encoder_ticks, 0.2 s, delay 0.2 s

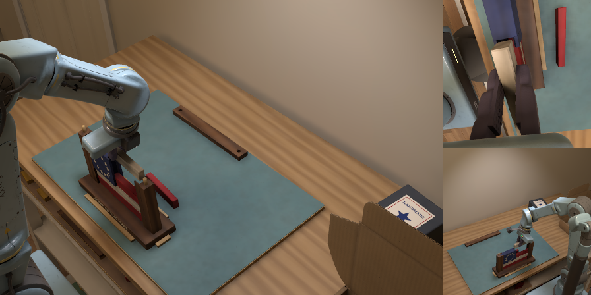R joints 5 5 20 128 10 52 75, 388 142 197, 0 32 -95, 100 0 0, 12. Torso joints 488. Camera -36 -721 1026, 46 58 -67, 75 -66 -6
2106,2107,2276,3503,2158,2640,2899,12,488

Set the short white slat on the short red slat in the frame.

2094,2133,2275,3523,2156,2589,2924,0,488
